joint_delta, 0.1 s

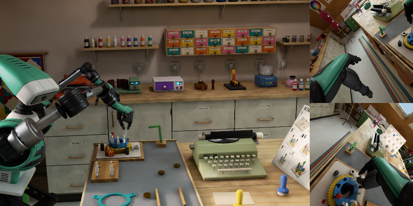R joints 136 -1 -101 82 86 -80 86, 518 142 144, 2 0 -100, 100 -5 2, 0, tips 15 36 124, 16 56 125, 7 45 63, -10 43 56, -22 41 51. L joints 113 99 -63 115 94 -88 17, 418 431 200, 0 -1 -100, -100 0 0, 96, tips 15 12 123, 21 -106 124, 4 -106 125, -13 -107 122, -28 -104 102. Torso joints 168. Base. Camera 527 -1713 701, 7 97 -23, 100 -8 -2

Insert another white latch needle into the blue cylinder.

R496498496501496500509500t501514495i502487495m500500500r500500500l501499501 B500500500
